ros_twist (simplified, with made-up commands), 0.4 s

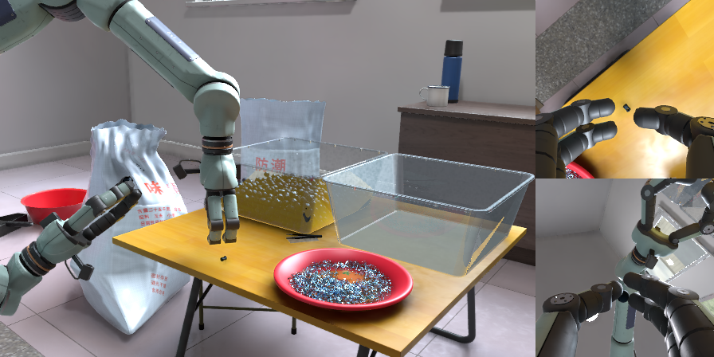R 534 283 172, 68 44 59, -28 90 -34, 3, tips 0 -14 176, 15 7 177, -15 15 178. L 666 404 52, 0 -1 -100, -52 86 -1, 20, tips 0 22 158, 15 -21 160, -15 -20 160. Camera 1025 -542 442, -25 93 -25, 96 26 1

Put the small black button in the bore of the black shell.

right_twist: {linear: {x: 0.000, y: 0.000, z: 0.000}, angular: {x: 0.00, y: 0.00, z: 0.00}}
right_gripper: {position: 0.000}
right_thumb: {thumb_x: 0.000, thumb_y: 0.000, thumb_z: 0.000}
right_index: {index_x: 0.000, index_y: 0.000, index_z: 0.000}
right_middle: {middle_x: 0.000, middle_y: 0.000, middle_z: 0.000}
left_twist: {linear: {x: 0.001, y: 0.000, z: -0.067}, angular: {x: 0.00, y: 0.00, z: 0.00}}
left_gripper: {position: 0.020}
left_thumb: {thumb_x: 0.000, thumb_y: 0.000, thumb_z: 0.000}
left_index: {index_x: 0.000, index_y: 0.000, index_z: 0.000}
left_middle: {middle_x: 0.000, middle_y: 0.000, middle_z: 0.000}
